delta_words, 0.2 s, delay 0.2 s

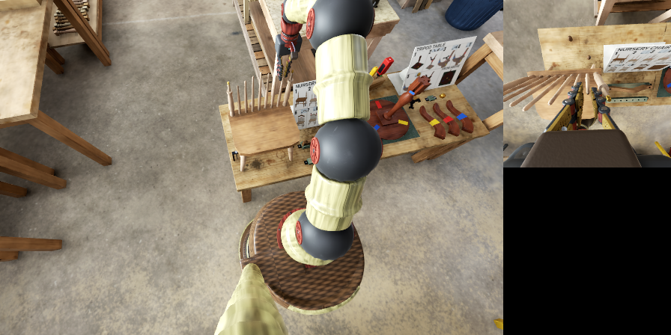R 141 758 740, 0 100 0, 97 0 23, 16. Base. Camera 1236, 0 93 36, 100 0 0

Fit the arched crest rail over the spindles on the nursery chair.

R right 21 up 13 near 33 ccw 7 B500500500
